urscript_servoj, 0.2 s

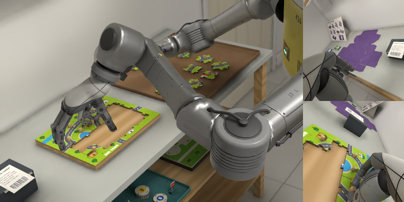R joints 37 41 -34 89 52 -60 2, 729 -261 828, 2 1 -100, 84 55 2, 3, tips 17 38 123, 19 66 124, 7 48 74, -11 44 65. L joints 69 56 -52 113 54 -96 78, 694 223 1111, -1 0 -100, -97 -26 1, 104, tips 9 10 133, 25 -112 135, 6 -113 135, -11 -113 131. Torso joints 731. Base. Camera 570 1200 1764, -3 -85 -52, -99 9 -10
servoj([0.6376, 0.7115, -0.5890, 1.5482, 0.9109, -1.0417, 0.0320]) # right
rq_move(247) # right
set_thumb([0.017, 0.038, 0.123]) # right
set_index([0.019, 0.066, 0.124]) # right
set_middle([0.007, 0.048, 0.074]) # right
set_ring([-0.011, 0.044, 0.065]) # right
servoj([1.2119, 0.9846, -0.9145, 1.9680, 0.9351, -1.6768, 1.3621]) # left
rq_move(0) # left
set_thumb([0.009, 0.010, 0.133]) # left
set_index([0.025, -0.112, 0.135]) # left
set_middle([0.006, -0.113, 0.135]) # left
set_ring([-0.011, -0.113, 0.131]) # left
set_torso([0.731])
set_base([0.000, 0.000, 0.0000])

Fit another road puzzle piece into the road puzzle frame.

servoj([0.6431, 0.7261, -0.5808, 1.5715, 0.9204, -1.0618, 0.0425]) # right
rq_move(224) # right
set_thumb([0.016, 0.030, 0.123]) # right
set_index([0.018, 0.072, 0.124]) # right
set_middle([0.007, 0.047, 0.077]) # right
set_ring([-0.011, 0.044, 0.068]) # right
set_base([0.000, 0.000, -0.0002])
